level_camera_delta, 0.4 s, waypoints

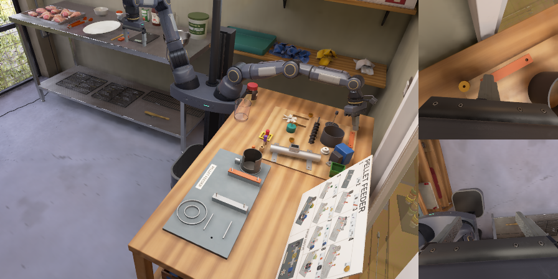R -378 661 1674, 0 100 0, -90 0 43, 110. L 768 861 1219, 20 92 -33, -84 0 -54, 0. Base. Camera 910, 3 62 78, 100 -5 0

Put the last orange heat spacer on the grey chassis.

R500500500500500500500 L500516500497500498500 B500500500
